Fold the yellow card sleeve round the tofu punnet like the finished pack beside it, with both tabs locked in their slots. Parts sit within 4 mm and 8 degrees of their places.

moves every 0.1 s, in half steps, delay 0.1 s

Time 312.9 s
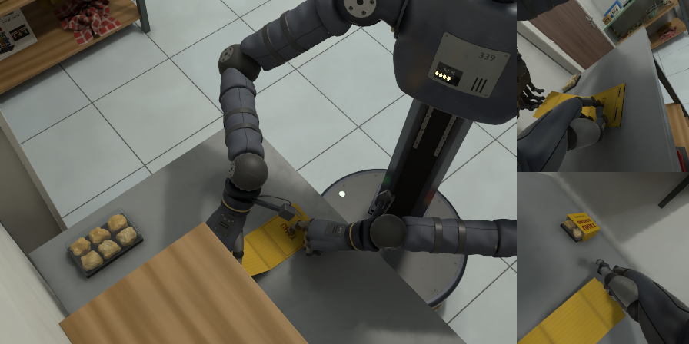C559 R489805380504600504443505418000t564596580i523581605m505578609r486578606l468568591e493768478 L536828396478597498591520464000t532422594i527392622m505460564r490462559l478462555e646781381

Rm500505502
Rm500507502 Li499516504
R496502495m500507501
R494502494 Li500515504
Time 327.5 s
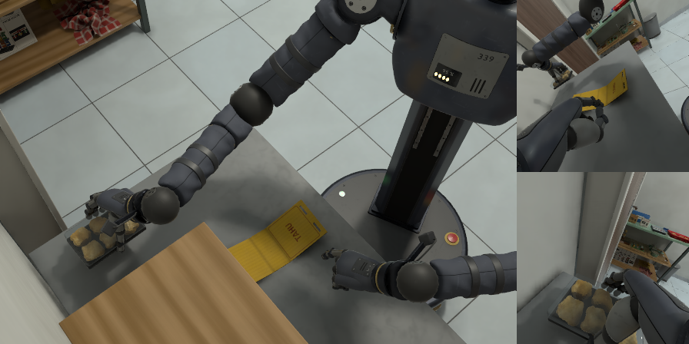C559 R422805397467592480432491573090t514488623i521593625m504593626r488592621l472602604e500770453 L550808369493600505583509445000t532422594i529390621m505460564r490462559l478462555e650764363

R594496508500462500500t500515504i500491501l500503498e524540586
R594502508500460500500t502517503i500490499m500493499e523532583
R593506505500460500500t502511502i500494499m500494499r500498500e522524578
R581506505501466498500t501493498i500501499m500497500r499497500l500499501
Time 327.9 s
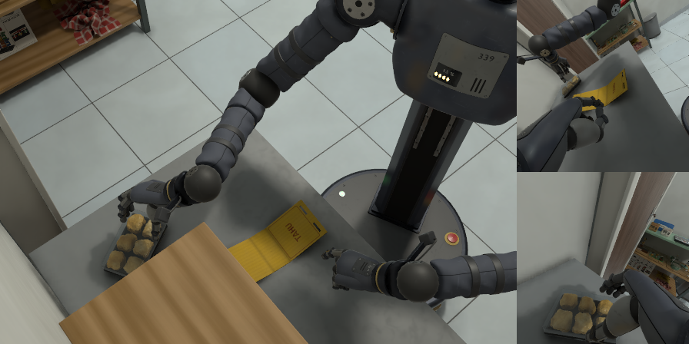C559 R442804398473592472415491552063t514505627i521581626m504586625r488588621l472605601e505778470 L550808369493600505583509445000t532422594i529390621m505460564r490462559l478462555e650764363

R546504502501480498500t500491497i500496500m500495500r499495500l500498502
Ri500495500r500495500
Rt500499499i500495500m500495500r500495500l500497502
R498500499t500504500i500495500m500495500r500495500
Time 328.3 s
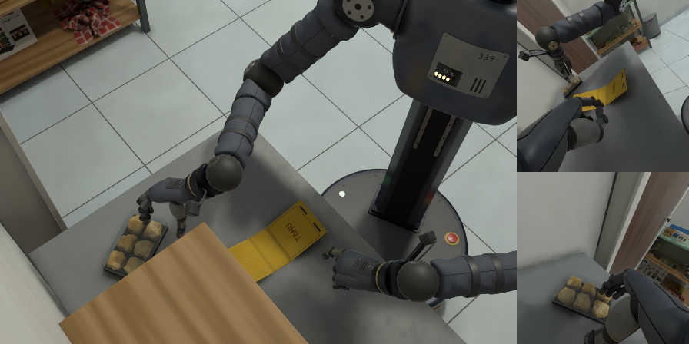C559 R451805398477592469409491540065t515499624i521576625m504581625r487583621l472604603e507780479 L550808369493600505583509444000t532422594i529390621m505460564r490462559l478462555e650764363

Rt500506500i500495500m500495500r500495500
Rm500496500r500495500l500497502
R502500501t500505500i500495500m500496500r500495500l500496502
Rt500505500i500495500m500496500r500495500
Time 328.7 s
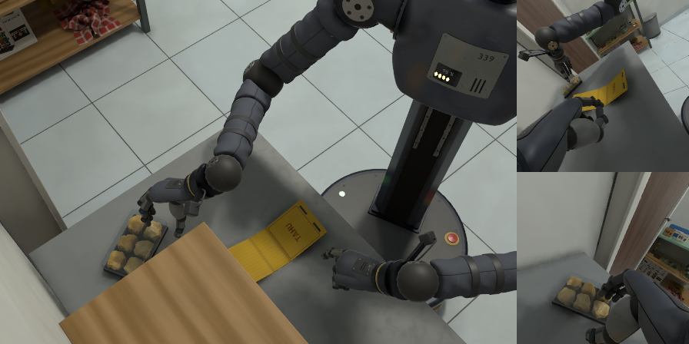C559 R450805398478593469409491541054t515504624i521571625m504575625r487577621l472601604e507780479 L550808369493600505583509445000t532422594i529390621m505460564r490462559l478462555e650764363

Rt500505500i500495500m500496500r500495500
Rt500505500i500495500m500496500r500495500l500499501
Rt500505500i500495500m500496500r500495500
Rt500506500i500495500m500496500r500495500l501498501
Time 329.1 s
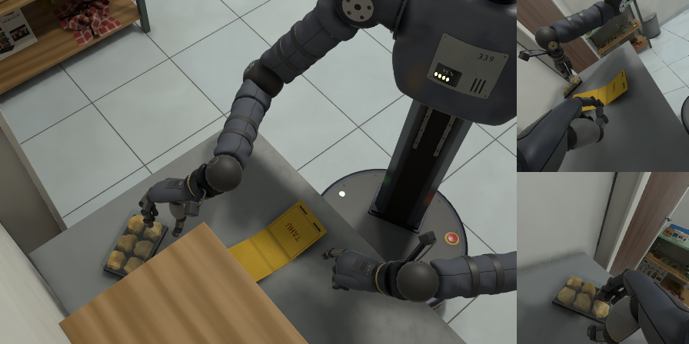C559 R451805398478593469409491541043t515510624i521565625m504570625r488571622l472598606e507780479 L550808369493600505583509445000t532422594i529390621m505460564r490462559l478462555e650764363

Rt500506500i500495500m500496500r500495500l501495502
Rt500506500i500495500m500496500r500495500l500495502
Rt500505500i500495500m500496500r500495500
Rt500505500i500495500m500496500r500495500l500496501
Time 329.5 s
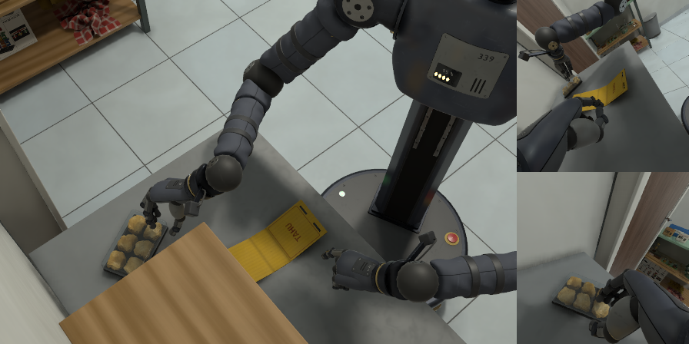C559 R451805398478593469409491541030t515517624i521559626m504565625r488565622l472592608e507780479 L550808369493600505583509445000t532422594i529390621m505460564r490462559l478462555e650764363

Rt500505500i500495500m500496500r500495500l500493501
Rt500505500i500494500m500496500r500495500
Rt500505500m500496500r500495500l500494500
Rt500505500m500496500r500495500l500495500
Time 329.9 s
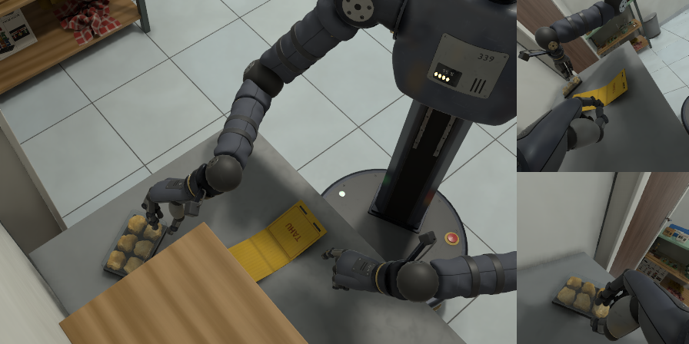C559 R451805398478593469409491541019t515522624i521553626m504560625r488559622l472585609e507780479 L550808369493600505583509445000t532422594i529390621m505460564r490462559l478462555e650764363

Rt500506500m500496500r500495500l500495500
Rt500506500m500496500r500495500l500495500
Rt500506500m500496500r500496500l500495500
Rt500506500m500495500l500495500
